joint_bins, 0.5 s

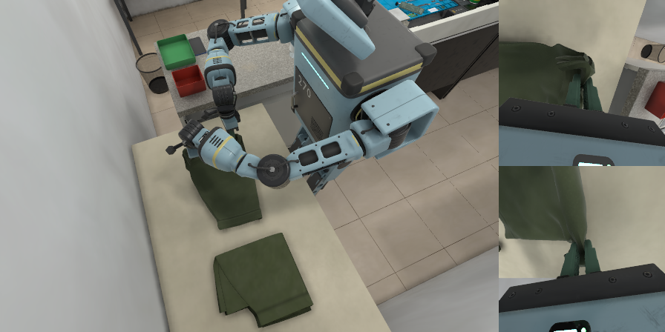R joints 79 38 -88 115 -104 76 -102, 365 -95 154, 0 21 -98, -1 -98 -21, 10. L joints 78 -1 -78 58 72 -68 -126, 541 -97 157, 14 -35 -93, -6 -94 35, 7. Torso joints 519. Base. Camera 498 526 1041, -15 -46 -88, -93 36 -3

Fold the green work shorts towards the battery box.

130 130 146 144 114 143 137 13 129 133 155 155 95 109 138 14 102 128 128 128
